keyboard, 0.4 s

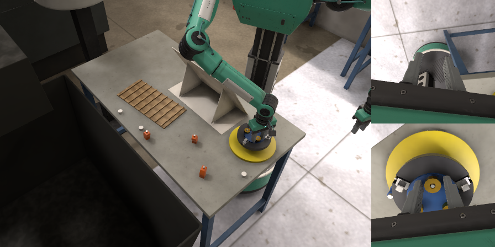R 316 1071 823, 0 100 0, -93 0 -37, 34. L 741 1016 827, 0 100 0, -92 0 -39, 35. Base. Camera 2023, 0 76 65, 100 1 0

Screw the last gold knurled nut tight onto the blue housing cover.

R> s1 q1
